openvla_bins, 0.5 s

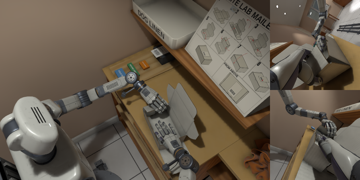R 150 280 1126, -23 22 95, -31 -94 15, 28, tips 50 106 74, 27 143 97, 4 153 102, -17 140 103, -40 123 85. L 131 100 1167, 65 60 48, -28 -39 88, 65, tips 14 -2 124, 21 -83 125, 4 -81 125, -12 -89 121, -28 -84 109. Base. Camera 1894, -8 -58 -81

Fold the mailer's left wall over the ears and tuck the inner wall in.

126 129 128 128 128 128 75 128 128 128 128 128 128 128 128 128 128 128 128 128 128 128 125 121 130 86 143 120 123 129 117 127 128 132 127 128 130 128 128 130 128 127 127 128 128 128 128
